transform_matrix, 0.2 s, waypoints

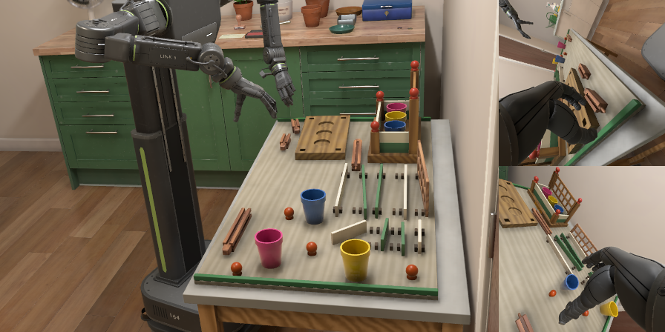R 481 -279 320, 0 0 -100, 77 64 0, 81, tips 13 -10 103, 18 89 104, 3 90 105, -11 90 102, -24 88 86. L 221 393 97, 42 9 -90, -37 93 -7, 43, tips 13 -12 104, 20 -67 105, 5 -67 105, -8 -33 55, -18 -33 50. Base. Camera 1327 -1600 910, -50 75 -43, 85 51 -10
right matrix: -0.642 0.766 0.000 0.481 0.766 0.642 0.003 -0.279 0.003 0.002 -1.000 0.320; gripper: 0.081; thumb: 0.013 -0.010 0.103; index: 0.018 0.089 0.104; middle: 0.003 0.090 0.105; ring: -0.011 0.090 0.102; little: -0.024 0.088 0.086
left matrix: -0.829 -0.369 0.420 0.221 -0.365 0.926 0.095 0.393 -0.424 -0.075 -0.903 0.097; gripper: 0.043; thumb: 0.013 -0.012 0.104; index: 0.020 -0.067 0.105; middle: 0.005 -0.067 0.105; ring: -0.008 -0.033 0.055; little: -0.018 -0.033 0.050
base: 0.000 0.000 0.000

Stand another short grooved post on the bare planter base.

right matrix: -0.642 0.767 0.000 0.482 0.766 0.642 0.004 -0.279 0.003 0.003 -1.000 0.319
left matrix: -0.860 -0.182 0.476 0.226 -0.192 0.981 0.028 0.384 -0.472 -0.067 -0.879 0.094; index: 0.020 -0.068 0.106
